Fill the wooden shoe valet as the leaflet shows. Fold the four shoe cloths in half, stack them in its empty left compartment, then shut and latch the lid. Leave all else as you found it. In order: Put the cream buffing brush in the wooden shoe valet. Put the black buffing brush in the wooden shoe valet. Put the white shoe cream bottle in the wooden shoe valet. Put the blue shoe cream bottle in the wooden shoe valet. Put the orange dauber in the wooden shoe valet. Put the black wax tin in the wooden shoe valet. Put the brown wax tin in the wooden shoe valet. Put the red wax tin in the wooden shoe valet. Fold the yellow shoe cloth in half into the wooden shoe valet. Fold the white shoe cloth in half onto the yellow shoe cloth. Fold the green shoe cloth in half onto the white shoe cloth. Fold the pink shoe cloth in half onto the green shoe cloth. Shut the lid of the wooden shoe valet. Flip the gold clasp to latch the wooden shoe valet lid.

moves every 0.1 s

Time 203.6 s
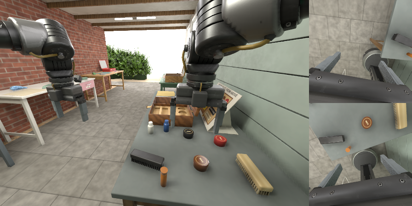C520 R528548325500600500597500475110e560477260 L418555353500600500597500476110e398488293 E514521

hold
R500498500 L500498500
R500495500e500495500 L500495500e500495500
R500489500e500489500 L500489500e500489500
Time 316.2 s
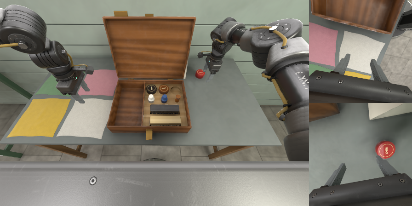C557 R584636391500600500501500600087e585548331 L418610332500600501499501400058e370518302 E500557

R500500501
hold
R500500500
B504500500
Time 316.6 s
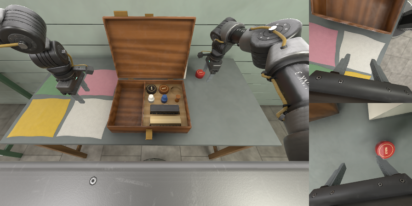C557 R584637391500600500501500600087e585548331 L418610332500600501499501400058e370518302 E500557

B516500500
B532500500
B542500500
B544500501
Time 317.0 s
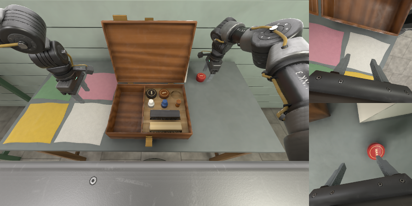C556 R584636392500600501501499600087e585548335 L418609333500600501499501400058e370518307 E500557

L500501503499500500500 B536500501
B521500500
hold
hold
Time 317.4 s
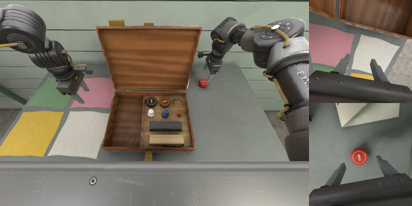C557 R584638388500600499501501600087e587547325 L418611329500600499499499400058e370518297 E500557

hold
L500499495
hold
hold
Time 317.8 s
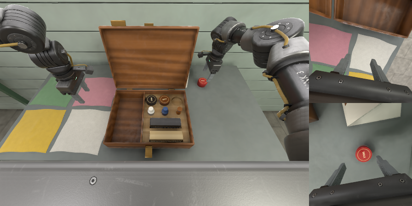C556 R584635392500600501501499600087e585548333 L418609332500600501499501400058e370518304 E500557

hold
hold
hold
L500498497
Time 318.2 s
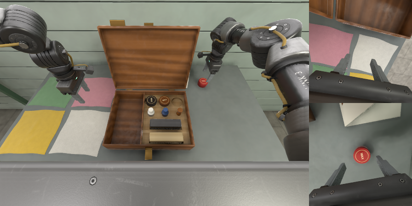C556 R584636391500600500501500600087e585548331 L418610332500600500499500400058e370518303 E500557

hold
R500505502
R501508501
R501512499
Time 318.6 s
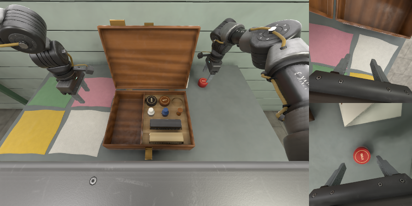C557 R584637391500600500501500600087e585549330 L418610332500600500499500400058e370518302 E500557

R501518500
R501522501
R500522501
R500520501
